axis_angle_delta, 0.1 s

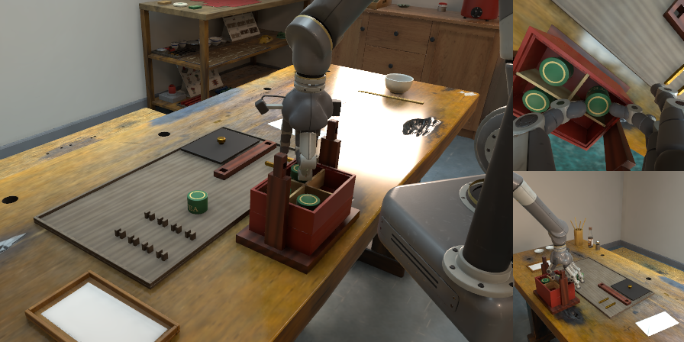R 395 202 120, 3 -1 -100, 96 -28 3, 35, tips 0 -31 158, 30 95 176, 0 27 161, -30 96 176. Base. Camera -400 562 567, 84 -27 -47, -29 -96 4

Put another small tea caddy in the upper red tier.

position: 0.0 0.0 -0.5; rotation: 0.49 -0.86 -0.12 0.2; gripper: 2.0; thumb: 0.0 0.8 -0.3; index: 0.0 0.0 0.0; middle: 0.0 -1.2 -0.6; ring: 0.0 0.0 0.0
base: 0.0 0.0 0.0
